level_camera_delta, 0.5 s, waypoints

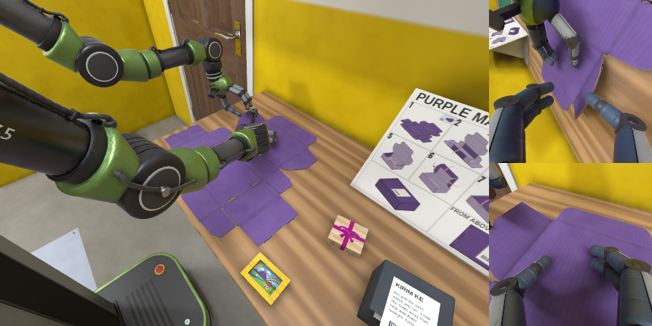R 51 529 664, 43 57 70, 89 -13 -44, 59, tips 0 -38 145, 12 38 146, -12 38 146. L -22 474 750, 67 65 -36, -57 76 32, 46, tips 0 31 144, 12 -33 146, -12 -33 146. Base. Camera 1371, -2 71 70, 100 3 0

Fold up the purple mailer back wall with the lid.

R498510499498500499512t500488501i500500500m500500500 L510494493499500499503t500503501i500499500m500499500 B500500500
